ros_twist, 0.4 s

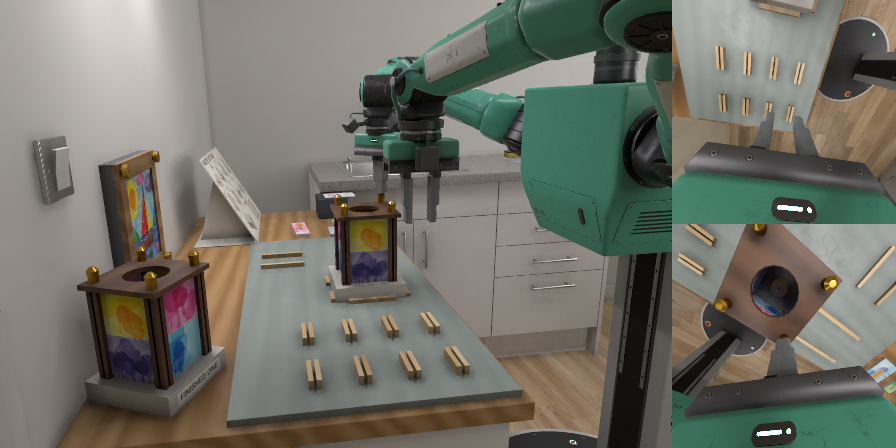R 461 -184 1029, 0 0 -100, 71 -71 0, 0. L 464 130 1039, 0 0 -100, -100 0 0, 29. Base. Camera 688 881 1225, -11 -96 -25, -99 12 -3

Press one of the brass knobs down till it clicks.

right_twist: {linear: {x: -0.002, y: 0.002, z: -0.054}, angular: {x: 0.00, y: 0.00, z: 0.00}}
right_gripper: {position: 0.000}
left_twist: {linear: {x: -0.003, y: 0.002, z: 0.001}, angular: {x: 0.00, y: 0.00, z: 0.00}}
left_gripper: {position: 0.029}
cmd_vel: {linear: {x: 0.000, y: 0.000}, angular: {z: 0.000}}
